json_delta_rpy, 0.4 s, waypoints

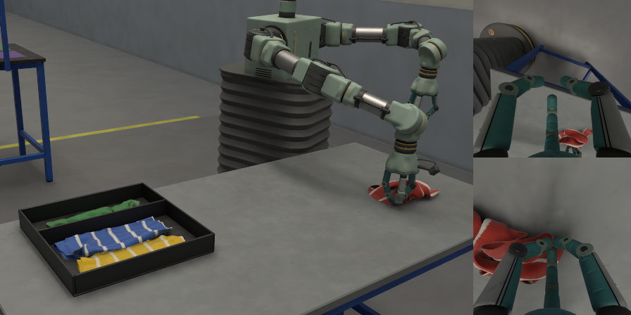R 637 -391 16, 0 0 -100, -57 -82 0, 3, tips 0 -9 146, 8 5 146, -9 5 147. L 531 108 134, -6 0 -100, 87 49 -5, 31, tips 0 24 147, 20 -11 147, -21 -12 147. Base. Camera 1041 -1871 655, -51 79 -34, 83 55 4

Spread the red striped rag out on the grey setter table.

{"right": {"position": {"x": -8.1, "y": -15.5, "z": 33.4}, "rotation": {"roll": 0.3, "pitch": -0.1, "yaw": -1.0}, "grip": 0.21, "thumb": {"thumb_x": 0.0, "thumb_y": 25.4, "thumb_z": -16.7}, "index": {"index_x": -31.4, "index_y": -18.8, "index_z": -26.8}, "middle": {"middle_x": 31.8, "middle_y": -17.8, "middle_z": -26.8}}, "left": {"position": {"x": -0.2, "y": -0.4, "z": 0.4}, "thumb": {"thumb_x": 0.0, "thumb_y": 0.1, "thumb_z": 0.0}, "index": {"index_x": -0.7, "index_y": -0.3, "index_z": -0.1}, "middle": {"middle_x": 0.4, "middle_y": 0.4, "middle_z": -0.1}}, "base": {"forward": 0.0, "left": 0.2, "turn_left": 0.0}}
